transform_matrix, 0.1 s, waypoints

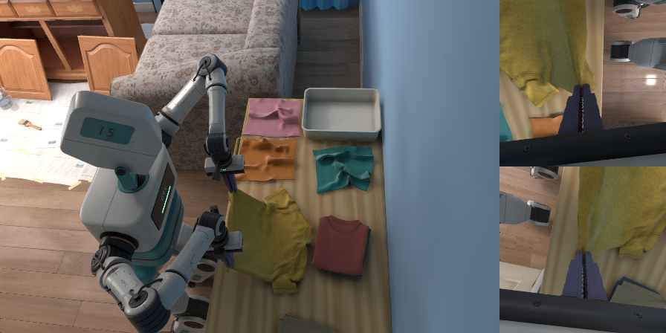R 355 -127 175, 5 1 -100, 99 13 5, 3. L 317 161 173, 5 1 -100, -99 -13 -5, 3. Base. Camera 656 -701 1493, -18 58 -79, 98 14 -11
right matrix: -0.126 0.991 0.048 0.355 0.992 0.126 0.012 -0.127 0.005 0.049 -0.999 0.175; gripper: 0.003
left matrix: 0.129 -0.990 0.053 0.317 -0.992 -0.128 0.010 0.161 -0.003 -0.053 -0.999 0.173; gripper: 0.003
base: 0.000 0.000 0.000

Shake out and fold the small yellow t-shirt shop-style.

right matrix: -0.132 0.991 -0.001 0.360 0.991 0.132 -0.001 -0.127 -0.001 -0.001 -1.000 0.226; gripper: 0.001
left matrix: 0.122 -0.989 0.078 0.324 -0.993 -0.121 0.013 0.161 -0.004 -0.079 -0.997 0.224; gripper: 0.002
